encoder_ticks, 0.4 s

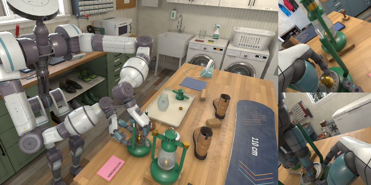R joints 47 8 -59 106 -37 -96 139, 698 99 54, 81 31 -49, 36 -93 0, 32, tips 27 22 153, 25 95 155, 9 54 91. L joints 110 41 -106 109 48 -73 91, 738 119 89, 0 0 -100, -98 -21 0, 7, tips 9 -39 153, 35 -78 155, 9 -55 87. Torso joints 509. Base. Camera 1193 -441 772, -56 66 -50, 75 66 4
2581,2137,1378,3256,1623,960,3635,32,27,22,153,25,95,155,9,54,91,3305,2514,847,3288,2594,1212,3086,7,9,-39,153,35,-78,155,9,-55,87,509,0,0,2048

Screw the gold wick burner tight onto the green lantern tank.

2579,2135,1382,3246,1636,962,3634,33,21,22,153,22,95,155,9,54,90,3305,2514,847,3284,2594,1216,3082,3,0,-41,153,44,-76,154,9,-55,86,508,0,0,2048
